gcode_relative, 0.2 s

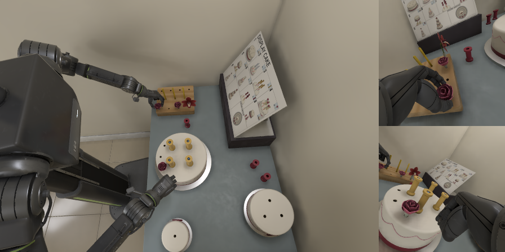R 342 -153 163, 21 34 -92, 83 44 35, 0, tips 18 37 68, 15 38 104, 5 37 62, -8 34 56, -19 32 50. L 341 295 78, 4 -28 -96, -99 -14 0, 33, tips 13 -15 104, 20 -61 105, 5 -60 105, -8 -34 50, -17 -33 46. Base. Camera 446 -340 953, 4 46 -89, 97 -23 -7

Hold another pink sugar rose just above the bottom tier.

T2 G91 G1 X0.0 Y0.0 Z0.0 A0.0 B0.0 C0.0 S17.9
